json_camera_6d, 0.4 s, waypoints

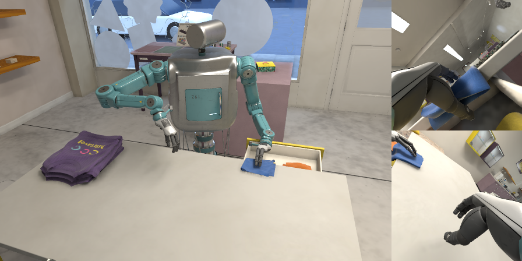R -112 77 1320, 7 90 44, 54 34 -77, 49, tips 15 15 124, 22 79 125, 5 79 125. L 307 175 1384, -23 92 -32, 24 37 90, 85, tips 15 2 125, 21 -97 126, 4 -98 126. Base. Camera 1618, -4 -88 -48
{"right": {"position": [-0.112, 0.077, 1.320], "rotation": [0.839, -0.288, 0.462, 0.541, 0.338, -0.770], "gripper": 0.049, "thumb": [0.015, 0.015, 0.124], "index": [0.022, 0.079, 0.125], "middle": [0.005, 0.079, 0.125]}, "left": {"position": [0.307, 0.175, 1.384], "rotation": [-0.944, -0.125, 0.304, 0.239, 0.374, 0.896], "gripper": 0.085, "thumb": [0.015, 0.002, 0.125], "index": [0.021, -0.097, 0.126], "middle": [0.004, -0.098, 0.126]}, "base": [0.000, 0.000, 0.000]}

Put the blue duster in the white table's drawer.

{"right": {"position": [-0.112, 0.077, 1.320], "rotation": [0.839, -0.288, 0.462, 0.541, 0.338, -0.770], "gripper": 0.049, "thumb": [0.015, 0.016, 0.124], "index": [0.021, 0.079, 0.125], "middle": [0.005, 0.079, 0.125]}, "left": {"position": [0.310, 0.169, 1.387], "rotation": [-0.945, -0.125, 0.303, 0.238, 0.373, 0.897], "gripper": 0.079, "thumb": [0.015, -0.001, 0.125], "index": [0.021, -0.093, 0.126], "middle": [0.004, -0.093, 0.126]}, "base": [0.000, 0.000, 0.000]}
